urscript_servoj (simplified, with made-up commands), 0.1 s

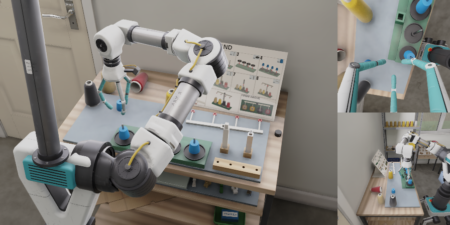R joints 127 23 -106 98 -68 83 90, 506 17 139, 0 0 -100, -94 34 0, 53, tips 0 -33 199, 29 17 199, -28 16 199. Torso joints 195. Base. Camera -488 -485 1103, 70 22 -68, 26 -96 -4
servoj([2.2139, 0.4042, -1.8414, 1.7080, -1.1862, 1.4409, 1.5672])
rq_move(177)
set_thumb([0.000, -0.033, 0.199])
set_index([0.029, 0.017, 0.199])
set_middle([-0.028, 0.016, 0.199])
set_torso([0.195])
set_base([0.000, 0.000, 0.0000])

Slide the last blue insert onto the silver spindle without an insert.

servoj([2.1441, 0.3007, -1.8585, 1.4878, -1.2135, 1.4372, 1.4566])
set_thumb([0.000, -0.033, 0.200])
set_index([0.028, 0.016, 0.199])
set_base([0.000, 0.000, 0.0001])
